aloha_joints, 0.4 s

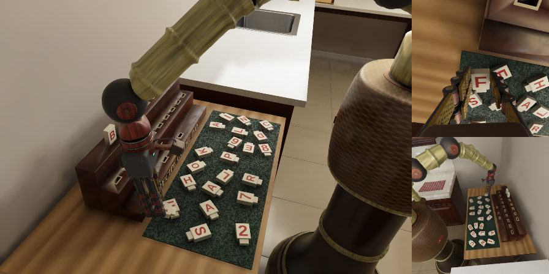R joints -56 74 -5 63 4 57 20, 434 626 80, -14 -9 -99, 54 -84 0, 33. Torso joints 412. Camera 76 970 645, 45 -67 -60, -81 -59 5
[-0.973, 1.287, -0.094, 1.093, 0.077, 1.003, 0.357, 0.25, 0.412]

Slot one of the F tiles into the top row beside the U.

[-0.893, 0.933, 0.036, 1.554, 0.013, 0.356, 0.317, 0.19, 0.412]
